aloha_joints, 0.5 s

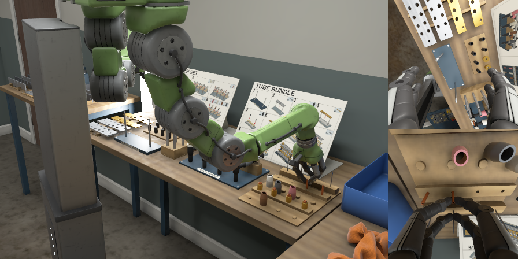R joints -4 18 15 70 153 101 47, 643 -136 906, 33 10 -94, -29 96 0, 3, tips 18 -9 147, 18 10 147, -18 6 147, -18 -7 146. L joints 61 -5 84 37 114 155 -132, 301 588 1068, 0 0 -100, 100 -9 0, 126, tips 18 74 147, 18 -74 147, -18 -74 147, -18 74 147. Torso joints 802. Base. Camera -263 -995 1529, 44 82 -35, 88 -48 0
[1.058, -0.095, 1.460, 0.654, 1.983, 2.711, -2.307, 1.00, 0.018, 0.074, 0.147, 0.018, -0.074, 0.147, -0.018, -0.074, 0.147, -0.018, 0.074, 0.147, -0.073, 0.319, 0.259, 1.229, 2.673, 1.761, 0.815, 0.02, 0.018, -0.009, 0.147, 0.018, 0.010, 0.147, -0.018, 0.006, 0.147, -0.018, -0.007, 0.146, 0.802, 0.000, 0.000, 0.000]

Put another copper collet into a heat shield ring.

[1.058, -0.095, 1.460, 0.654, 1.983, 2.711, -2.307, 1.00, 0.018, 0.074, 0.147, 0.018, -0.074, 0.147, -0.018, -0.074, 0.147, -0.018, 0.074, 0.147, -0.074, 0.305, 0.349, 1.285, 2.586, 1.942, 0.738, 0.00, 0.018, -0.005, 0.145, 0.018, 0.004, 0.145, -0.018, 0.002, 0.145, -0.018, -0.002, 0.144, 0.802, 0.000, 0.000, 0.000]
